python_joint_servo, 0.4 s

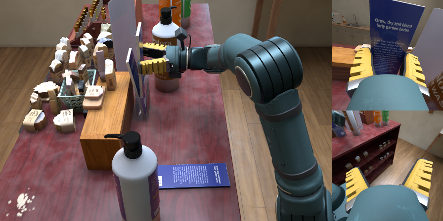R joints -33 -26 -14 130 34 28 104, 384 -93 244, 59 73 -35, 81 -56 19, 87. L joints -5 1 -35 115 -116 82 -55, 339 628 195, -19 98 0, 98 19 0, 63. Torso joints 176. Camera -420 376 700, 73 18 -66, 23 -97 -2
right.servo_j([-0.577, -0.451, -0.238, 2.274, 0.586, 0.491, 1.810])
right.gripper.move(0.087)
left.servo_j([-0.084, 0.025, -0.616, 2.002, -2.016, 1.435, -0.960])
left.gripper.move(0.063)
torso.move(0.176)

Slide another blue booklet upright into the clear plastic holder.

left.servo_j([-0.041, 0.100, -0.637, 2.052, -1.983, 1.373, -0.831])
left.gripper.move(0.053)
